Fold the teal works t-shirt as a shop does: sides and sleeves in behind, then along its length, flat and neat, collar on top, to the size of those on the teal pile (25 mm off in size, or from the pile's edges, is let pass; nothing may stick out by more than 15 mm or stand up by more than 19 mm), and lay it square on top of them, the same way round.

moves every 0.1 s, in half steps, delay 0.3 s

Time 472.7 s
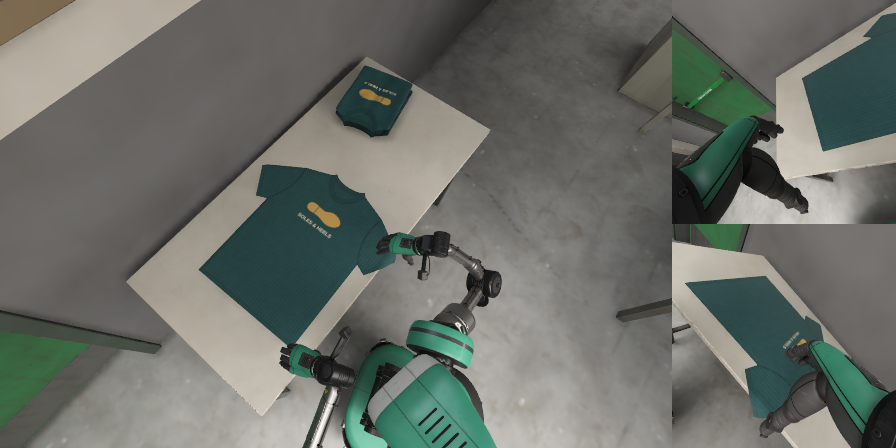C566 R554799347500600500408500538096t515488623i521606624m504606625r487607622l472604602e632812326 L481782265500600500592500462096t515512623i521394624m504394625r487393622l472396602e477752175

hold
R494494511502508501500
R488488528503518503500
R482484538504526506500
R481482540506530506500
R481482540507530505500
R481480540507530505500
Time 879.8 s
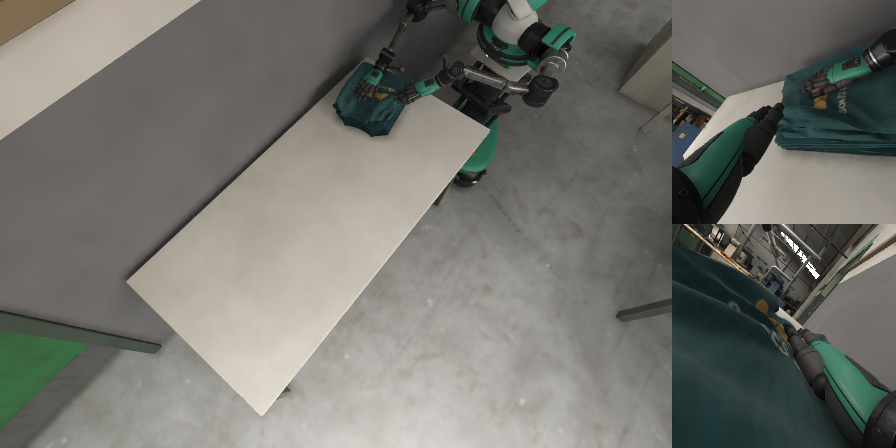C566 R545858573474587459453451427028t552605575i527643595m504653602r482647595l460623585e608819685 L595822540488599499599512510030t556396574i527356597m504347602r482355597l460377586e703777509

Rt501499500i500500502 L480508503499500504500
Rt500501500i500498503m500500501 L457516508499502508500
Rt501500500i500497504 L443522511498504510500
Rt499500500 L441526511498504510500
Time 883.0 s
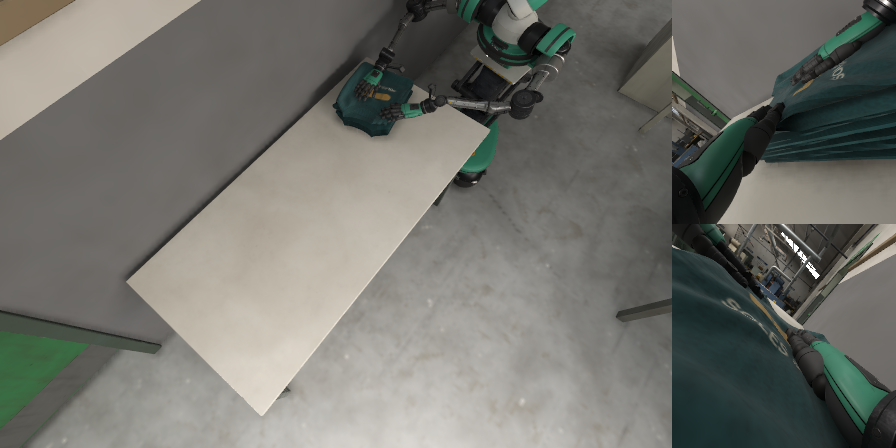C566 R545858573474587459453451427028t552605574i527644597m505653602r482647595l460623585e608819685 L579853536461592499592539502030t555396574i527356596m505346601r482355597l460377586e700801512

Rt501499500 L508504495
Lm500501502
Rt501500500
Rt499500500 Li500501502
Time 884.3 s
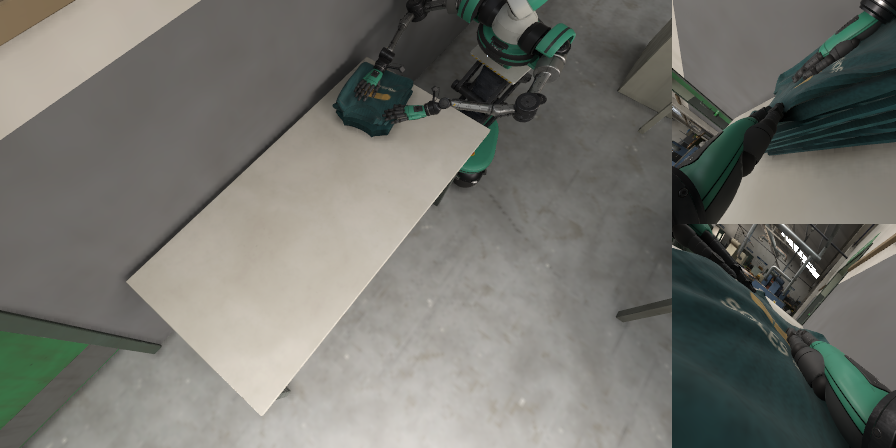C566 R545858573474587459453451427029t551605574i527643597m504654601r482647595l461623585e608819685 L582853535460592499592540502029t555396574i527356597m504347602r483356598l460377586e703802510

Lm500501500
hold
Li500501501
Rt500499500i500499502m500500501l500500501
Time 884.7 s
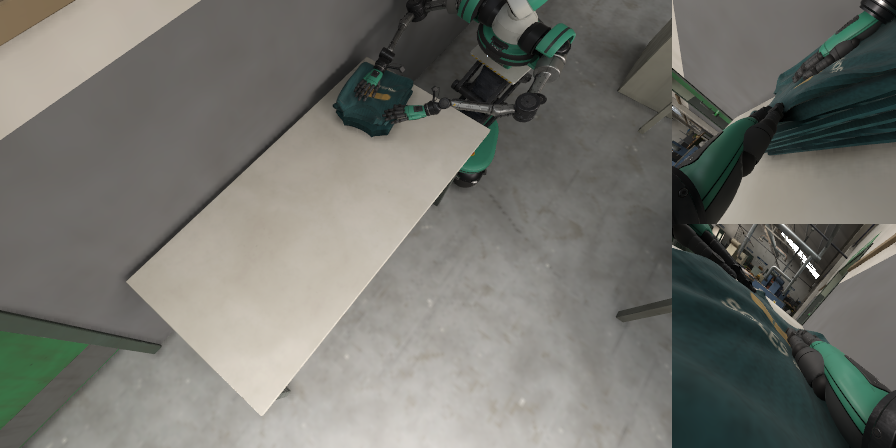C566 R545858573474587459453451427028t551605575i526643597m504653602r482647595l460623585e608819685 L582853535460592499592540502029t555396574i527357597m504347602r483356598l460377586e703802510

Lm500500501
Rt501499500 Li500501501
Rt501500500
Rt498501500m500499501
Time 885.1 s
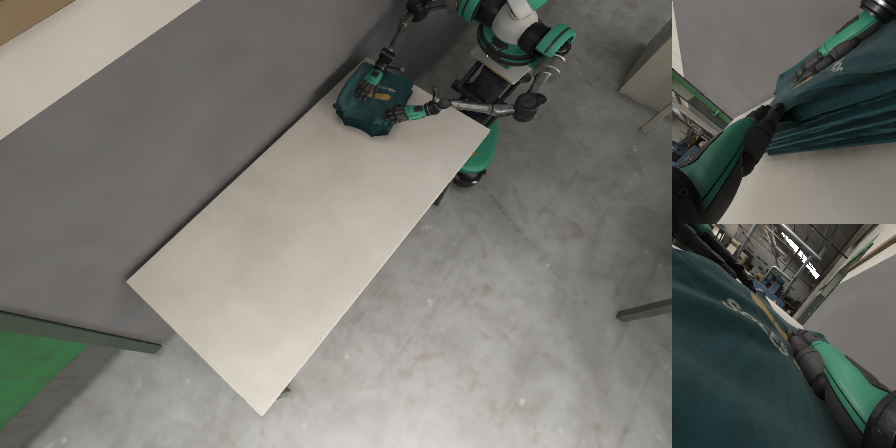C566 R545858573474587459453451427029t551605575i527644596m504654601r482647595l460624584e608819685 L582853535460592499592540502029t555396574i527357597m504347601r483356598l460377586e703802510

Rt498501500i500498502 L500500500
Rt500499500 L500486500501498496500m500501501
Rt501500500l501499500 L502468501
L501456503502498494500i499500502
Rl500500499 L501452503500496494500i500500501e493458495
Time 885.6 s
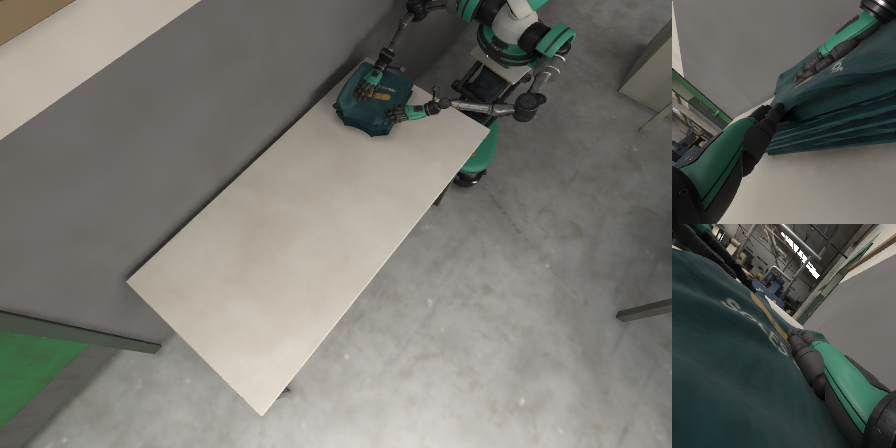C566 R545858573474587459453451427028t551605574i527643597m504653602r482647595l460623585e608819685 L582853535461592499592539502029t555396574i527357596m504346602r483356598l460377586e703801510

Rl500500499 L501450504501492492500i500499500m500499499
L501450504502488490500
Ri500498501 L498448506502488490500
Rl500500501 L498450506500488489500
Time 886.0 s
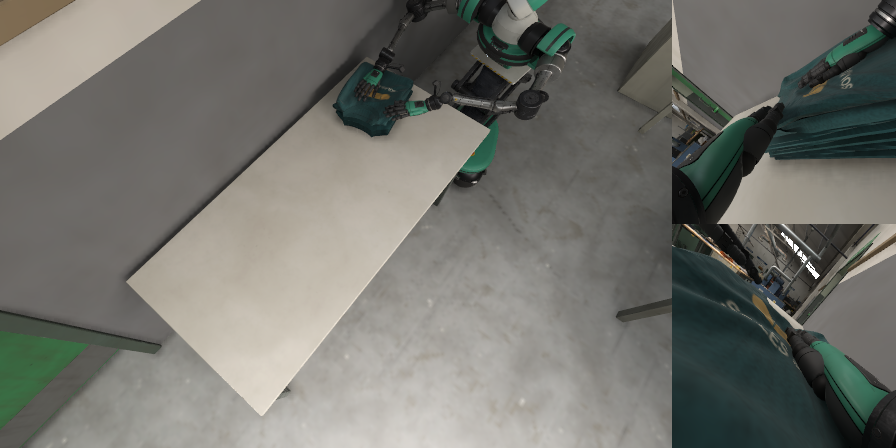C566 R545858573474587459453451427028t552605574i527643597m504653602r482647595l460623585e608819685 L583844535464593498593536505029t555396574i527357598m504347603r483356598l460377586e702794509

Rm501500500 L497452503502484490500
Rt499499500i500499501l500499502 L496454501502482490500
Ri500499502l500499501 L492458497502480490500
L488460498501478492500e474468520
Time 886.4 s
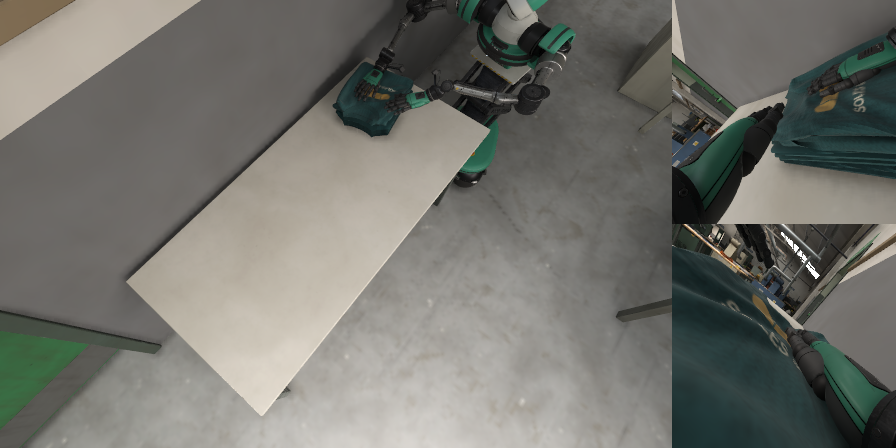C566 R545858573474587459453451427028t552605574i527643596m504653602r482647595l460623584e608819685 L583833536472596496595529514030t555396574i527356597m504346602r483356598l460377586e699787511

Rt501500501 L484460496503478492500
L483464494503478492500
Rm499500500 L481468493502480494500
L479472493500482494500
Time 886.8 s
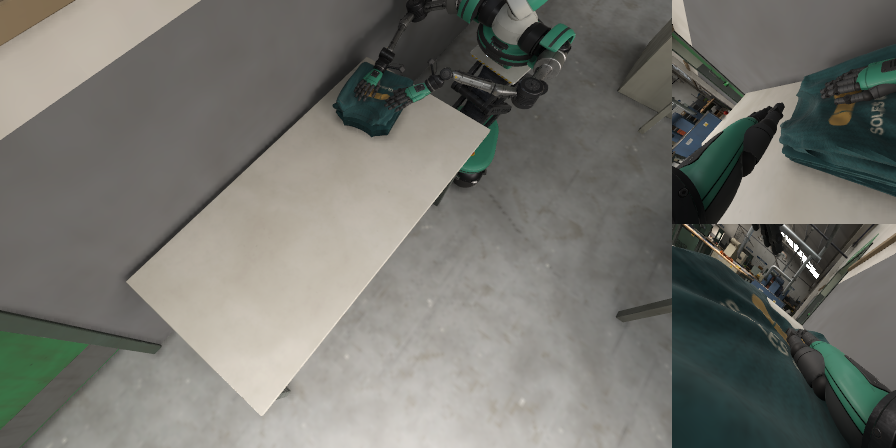C566 R544858573474587459453451427029t550605574i527643597m505653602r482647595l460622585e608819685 L581825536479598494593522529030t555396574i527356597m504346602r483356598l460377586e694781514

Rt499500500 L479476493500484494500
L481480493502486494500
L489488496501490498500
Rl499500500 L495496496
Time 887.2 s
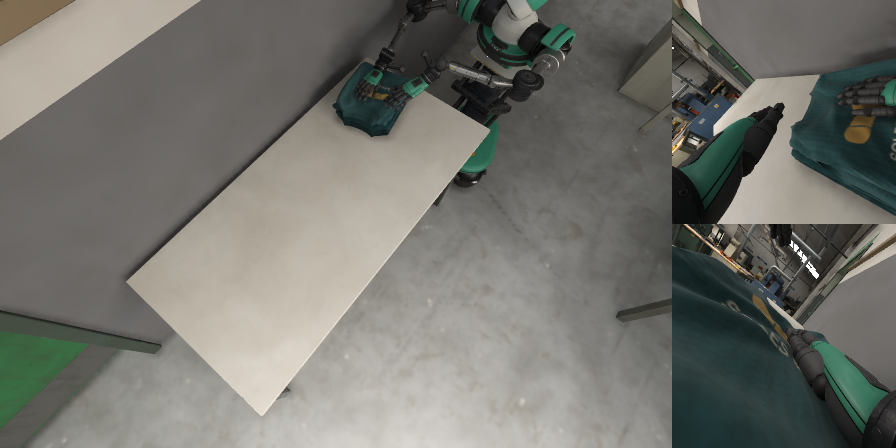C566 R545858573474587459453451427029t552605575i527643597m504654602r482647595l460623585e608819685 L578818534485599493589517542030t555396574i527356597m504346602r483356598l460377586e688778520

hold
hold
Rm500499500l500500501
R500504500
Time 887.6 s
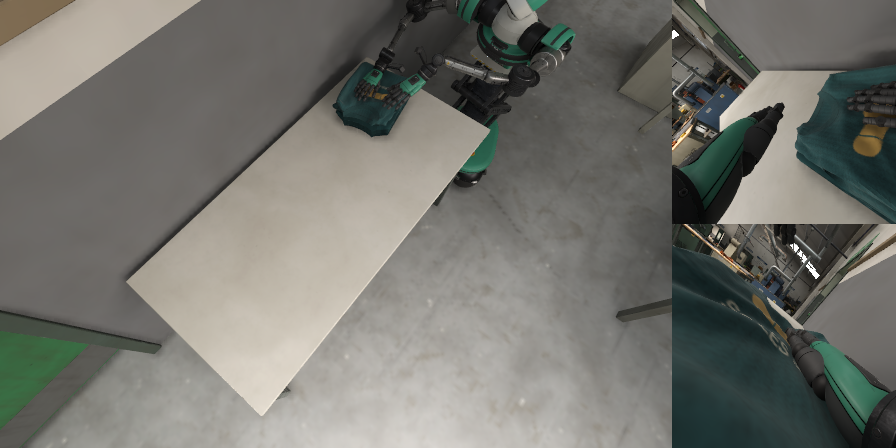C566 R545858573474587459453451427029t551605574i527643597m504654602r482647595l460623585e608819685 L576816534487599493587515547030t555396574i527356597m504346602r483356598l460377586e686777522

R500494500500500500500
R498482499499500502500
R496476499497500503500
R493472495t502500500m500500501
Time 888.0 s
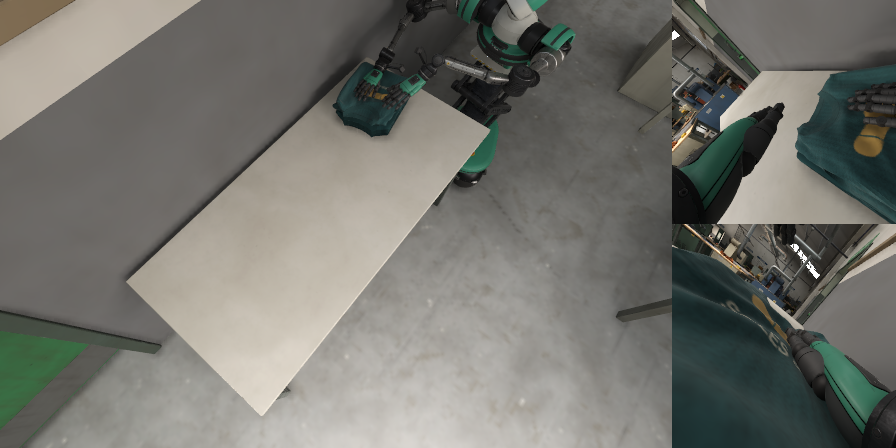C566 R545857573474587459453451427028t551605574i527643597m504653602r482647595l460623585e608819685 L576816533487599493587515547030t555396574i527356597m504346602r483356598l460377586e686777522

R490470492497498501500t504499500i500501499
R481470489m500501500
R470470483
R464474476500498500500
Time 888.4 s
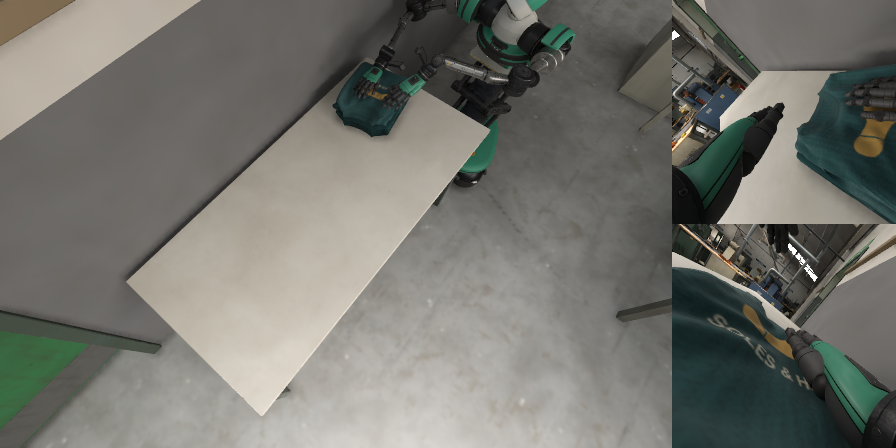C566 R543852572473586457454449427028t554605575i527642598m504653602r482647595l460623586e607818685 L576816533487599493587515547030t555396574i527356597m504346602r483356598l460377586e686777522

R458478474
R454486475500498500500
R450494480
R449498482
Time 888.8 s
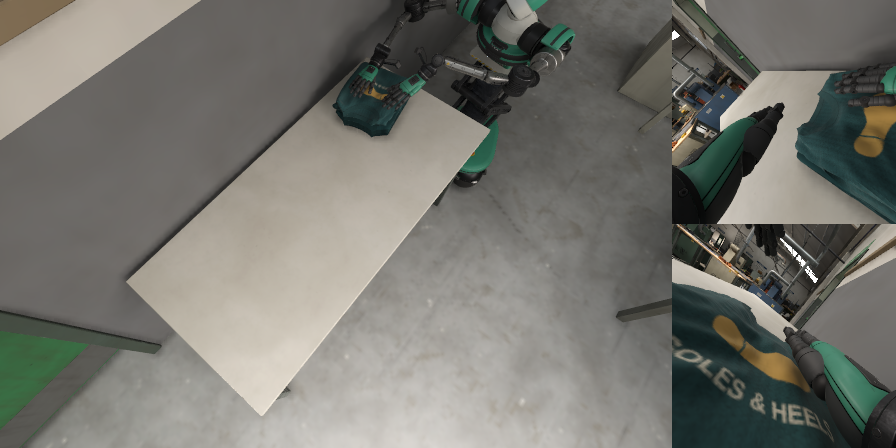C566 R535846567473586457455449427030t555604575i527643597m504654602r482647595l460623586e603816678 L576816533487599493587515547030t555396574i527356597m504346602r483356598l460377586e686777522

R446500485
R444502484499498502500
R448502485
R459504490
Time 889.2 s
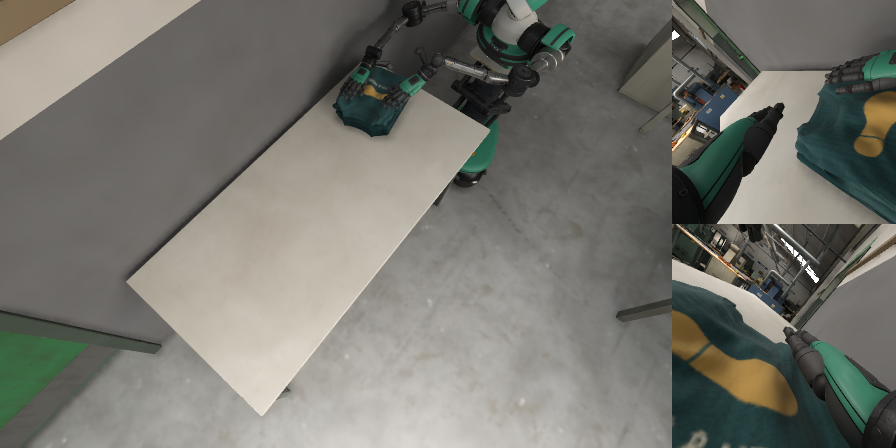C566 R525846564474586457455449427030t555604575i527643597m504654602r482647595l460623586e600815668 L576816533487599493587515547030t555396574i527356597m504346602r483356598l460377586e686777522

R475506493
R488512493
R493516495
R499520497
